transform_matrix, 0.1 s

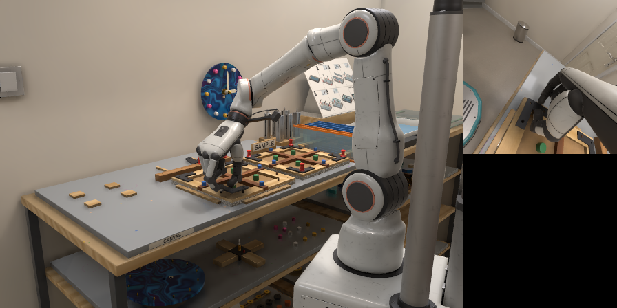R 471 -11 894, -3 -1 -100, 30 95 -2, 6, tips 24 45 156, 26 82 157, 9 64 89, -14 60 80, -31 59 72. Base. Camera -116 979 1312, 48 -84 -26, -87 -49 -1
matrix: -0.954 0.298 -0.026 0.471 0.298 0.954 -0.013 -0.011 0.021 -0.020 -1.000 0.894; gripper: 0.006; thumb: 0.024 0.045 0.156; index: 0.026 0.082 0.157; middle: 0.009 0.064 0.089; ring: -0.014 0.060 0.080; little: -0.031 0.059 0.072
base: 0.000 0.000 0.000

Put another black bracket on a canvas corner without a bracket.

matrix: -0.955 0.296 -0.033 0.471 0.296 0.955 -0.016 -0.012 0.027 -0.025 -0.999 0.894; gripper: 0.000; thumb: 0.025 0.058 0.150; index: 0.027 0.071 0.151; ring: -0.015 0.060 0.079; little: -0.030 0.059 0.072
